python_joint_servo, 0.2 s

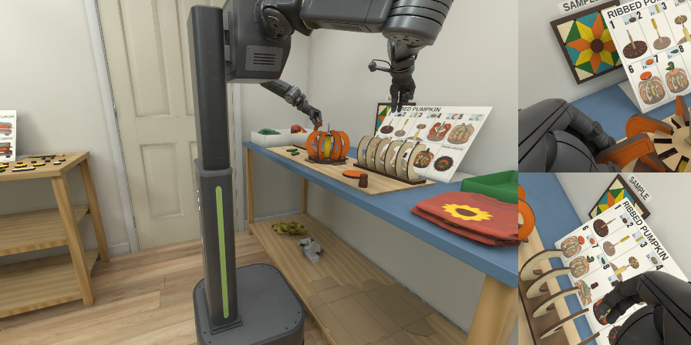R joints 55 66 -64 119 61 -56 23, 487 -212 1062, 0 0 -100, 86 52 0, 44, tips 13 11 104, 20 68 105, 5 68 106, -9 34 55, -18 33 50. L joints 70 71 -105 115 25 -27 92, 477 232 974, 5 -41 -91, -100 -3 -5, 0, tips 12 -32 104, 21 -44 105, 5 -45 105, -9 -35 47, -18 -35 43. Torso joints 859. Base. Camera -237 -845 1088, 33 90 -28, 94 -35 -1
right.servo_j([0.953, 1.145, -1.114, 2.081, 1.064, -0.983, 0.402])
right.gripper.move(0.044)
right.move_thumb(0.013, 0.011, 0.104)
right.move_index(0.020, 0.068, 0.105)
right.move_middle(0.005, 0.068, 0.106)
right.move_ring(-0.009, 0.034, 0.055)
right.move_little(-0.018, 0.033, 0.050)
left.servo_j([1.216, 1.238, -1.827, 2.011, 0.436, -0.465, 1.611])
left.gripper.move(0.000)
left.move_thumb(0.012, -0.032, 0.104)
left.move_index(0.021, -0.044, 0.105)
left.move_middle(0.005, -0.045, 0.105)
left.move_ring(-0.009, -0.035, 0.047)
left.move_little(-0.018, -0.035, 0.043)
torso.move(0.859)
base.move(0.000, 0.000, 0.000)

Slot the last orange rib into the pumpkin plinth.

right.servo_j([0.953, 1.145, -1.114, 2.080, 1.064, -0.982, 0.401])
right.move_little(-0.018, 0.032, 0.051)
left.servo_j([1.176, 1.215, -1.797, 2.018, 0.371, -0.519, 1.677])
left.move_thumb(0.019, -0.066, 0.082)
left.move_index(0.014, -0.024, 0.095)
left.move_middle(0.004, -0.027, 0.094)
left.move_ring(-0.008, -0.035, 0.047)
